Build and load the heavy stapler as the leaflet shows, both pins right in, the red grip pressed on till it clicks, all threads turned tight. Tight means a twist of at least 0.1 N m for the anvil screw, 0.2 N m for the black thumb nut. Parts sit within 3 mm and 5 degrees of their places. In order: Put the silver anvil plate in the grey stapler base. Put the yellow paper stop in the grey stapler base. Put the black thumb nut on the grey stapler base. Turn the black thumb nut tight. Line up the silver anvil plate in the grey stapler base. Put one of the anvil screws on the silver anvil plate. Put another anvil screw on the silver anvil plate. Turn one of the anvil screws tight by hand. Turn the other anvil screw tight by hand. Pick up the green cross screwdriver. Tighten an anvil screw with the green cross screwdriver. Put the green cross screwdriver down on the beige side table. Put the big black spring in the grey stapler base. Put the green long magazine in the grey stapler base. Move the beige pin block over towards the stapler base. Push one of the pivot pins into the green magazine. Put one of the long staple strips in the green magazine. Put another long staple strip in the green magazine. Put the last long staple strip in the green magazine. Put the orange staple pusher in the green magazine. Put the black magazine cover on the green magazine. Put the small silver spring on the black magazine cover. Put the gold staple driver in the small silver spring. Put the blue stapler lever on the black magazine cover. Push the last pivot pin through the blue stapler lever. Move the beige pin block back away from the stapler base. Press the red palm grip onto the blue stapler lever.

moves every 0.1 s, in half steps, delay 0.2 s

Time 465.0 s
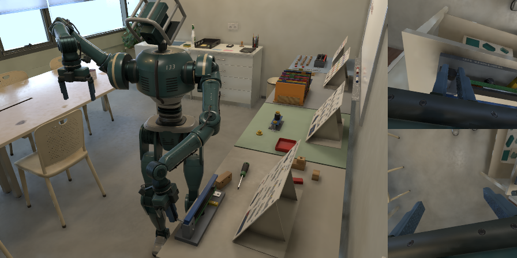C528 R379616544500600501598500481110e349557612 L472715475522597490541500591016e511641532

L510500495
L510500495
L509500497
L509500497
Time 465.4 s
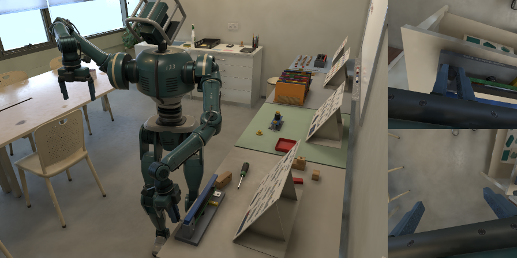C528 R379616544500600501598500481110e349557612 L474715474522597490541500591016e512641532

L508500496
L510500495
L510500495
L508500496
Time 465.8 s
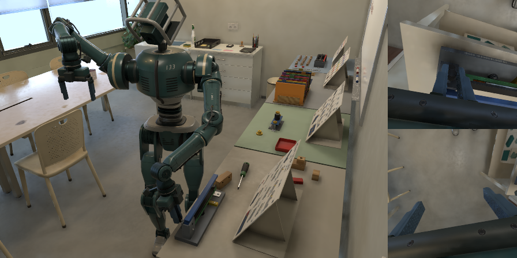C528 R379616544500600501598500481110e349557612 L476715473522597490541500591016e513641532

L508500496
L508500496
L507500498
L505500497
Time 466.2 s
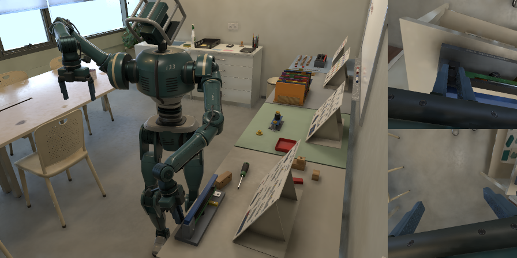C528 R379616544500600501598500481110e349557612 L478715472522597490541500591016e514641532

L505500497
L508500496
hold
L500500500500500500500
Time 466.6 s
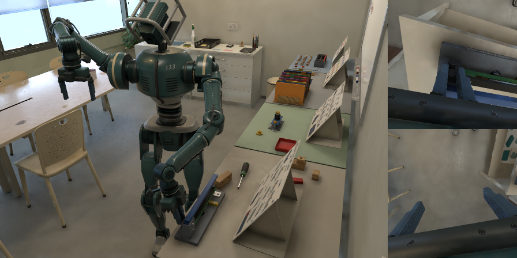C528 R379616544500600501598500481110e349557612 L479715472522597490541500591016e514641532

hold
hold
hold
hold
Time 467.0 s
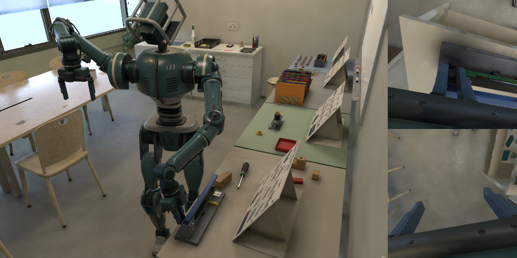C528 R379616544500600501598500481110e349557612 L479715472522597490541500591016e515641532

hold
L500500500500500500513
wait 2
L500500500
hold
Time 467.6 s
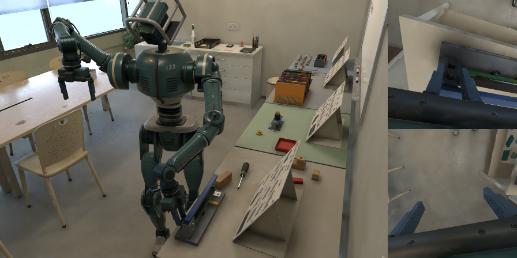C528 R379616544500600501598500481110e349557612 L479715472522597490541500591029e515641532

hold
L493478515498496499519
L492458531497490503500
L512452552495482509500
L538456569494472513500
L554458581493464516500
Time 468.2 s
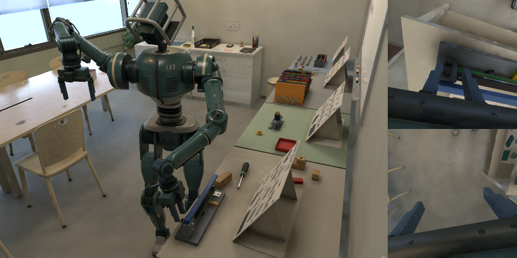C528 R379616544500600501598500481110e349557612 L478711475521597489538502593041e519639532

L559454589492460518500
L563454596492458518500
L566462601494454519500
L567476604495452522500
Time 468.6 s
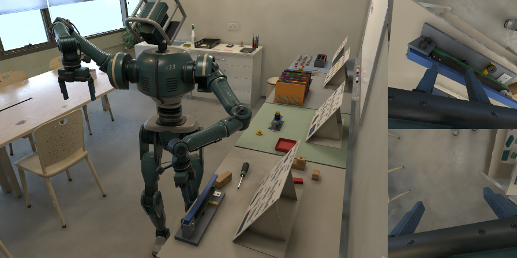C528 R379616544500600501598500481110e349557612 L488700492513598487513512598048e545638538

L569492605495452522500
L569508605497454522500
L569524605499454523500
L566536601501454523500
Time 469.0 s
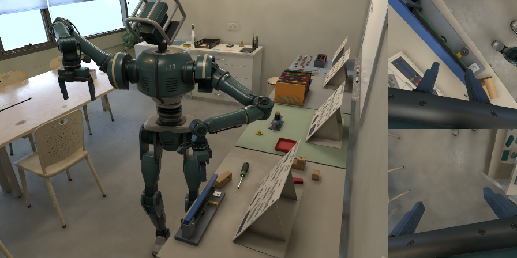C528 R379616544500600501598500481110e349557612 L501694511503599484481516597048e570634555

L565546597501456521500
L562550594502458520500
L561552591503460522500
L548550572503468518500
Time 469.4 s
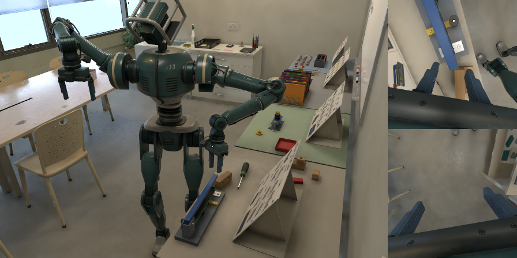C528 R379616544500600501598500481110e349557612 L517702536491598482443510582048e586623577

L528548543501482509500
L511538518501492504500
L503518505
hold
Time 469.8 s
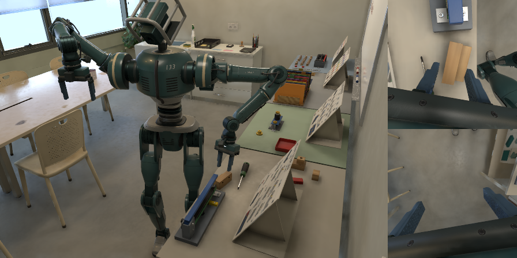C528 R379616544500600501598500481110e349557612 L527713552484597480425501566048e590613587

hold
hold
L500500500
L497510497502500501500
L493528489502502501500
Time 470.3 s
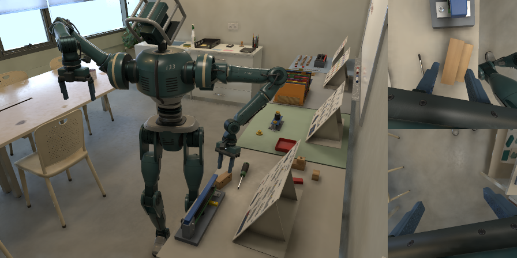C528 R379616544500600501598500481110e349557612 L528715552483597480424500565048e590614587

L492538487501502503500
L494536492
L497530497502500501500
L498526499
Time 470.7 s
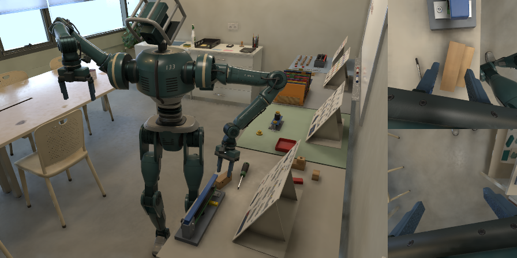C528 R379616544500600501598500481110e349557612 L526720551482597481425499566048e589619585

L500520500
hold
hold
hold
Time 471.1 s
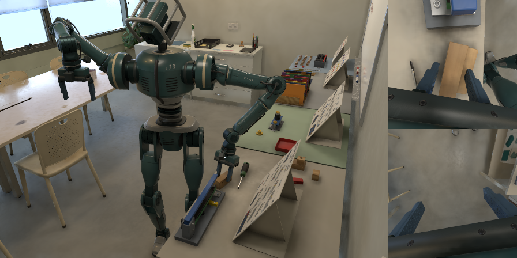C528 R379616544500600501598500481110e349557612 L526726550482597482425498566048e588623583

L500500500500500500473
hold
hold
hold
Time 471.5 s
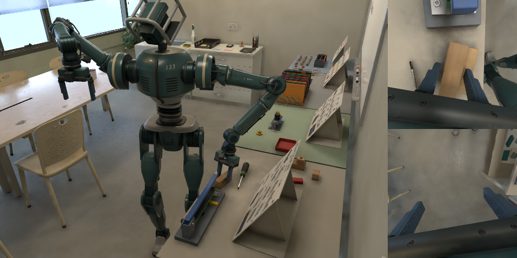C528 R379616544500600501598500481110e349557612 L526726550482597482425498566040e588623583

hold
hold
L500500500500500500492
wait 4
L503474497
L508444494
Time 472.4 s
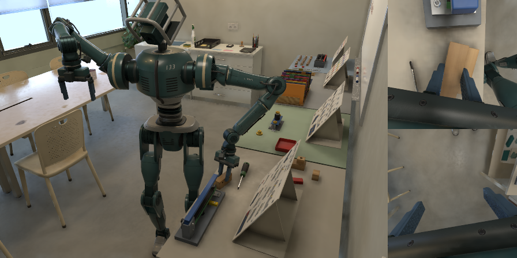C528 R379616544500600501598500481110e349557612 L526726550482597482425498566029e588623583

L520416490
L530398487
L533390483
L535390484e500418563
